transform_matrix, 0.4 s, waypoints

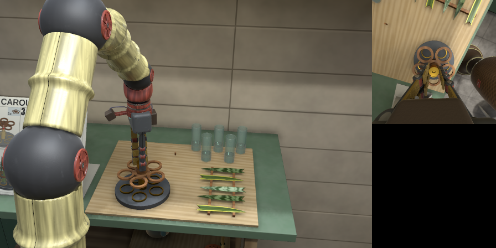R 526 -235 982, 0 1 -100, -100 1 0, 25. Camera -454 -66 1665, 83 -26 -49, -29 -96 1
matrix: -0.012 -1.000 -0.002 0.526 -1.000 0.012 0.011 -0.235 -0.011 0.002 -1.000 0.982; gripper: 0.025

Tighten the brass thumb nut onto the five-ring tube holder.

matrix: -0.804 -0.594 -0.017 0.527 -0.594 0.804 0.004 -0.235 0.011 0.013 -1.000 0.982; gripper: 0.000
